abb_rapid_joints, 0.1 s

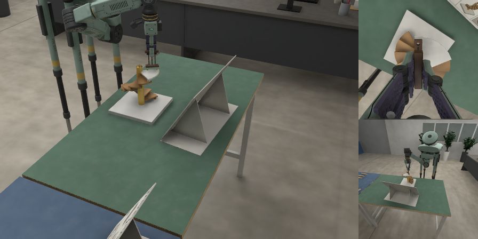R joints 73 117 -67 95 -59 107 168, 651 -130 288, 0 0 -100, 71 -70 0, 10. Torso joints 612. Base. Camera 1628 -1173 947, -50 64 -58, 78 62 1
MoveAbsJ [72.6,117.3,-67.0,95.3,-59.2,107.4,167.8], vmax, fine, tool0;
g_MoveTo 10.3;
Set_torso [611.6];
Set_base [0.0,0.0,0.0];

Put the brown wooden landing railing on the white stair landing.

MoveAbsJ [72.9,116.8,-67.5,96.3,-59.6,106.6,168.5], vmax, fine, tool0;
g_MoveTo 0.0;
Set_base [0.1,-0.2,0.0];
